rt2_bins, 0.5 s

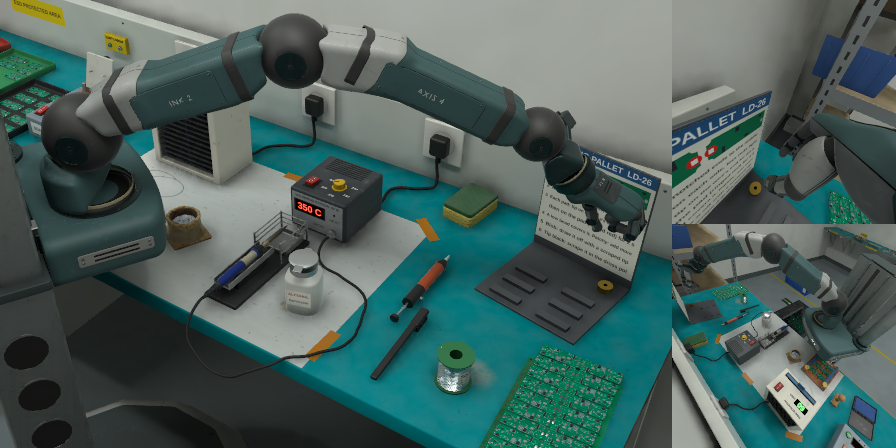R 756 -387 145, 34 20 -92, 51 -86 0, 19, tips 15 23 124, 15 70 125, 6 44 74. Base. Camera -99 -1100 917, 37 71 -60, 89 -46 0

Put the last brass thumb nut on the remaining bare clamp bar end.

0 134 125 66 128 128 128 204 128 128 128 128 128 128 128 128 128 128 128 128
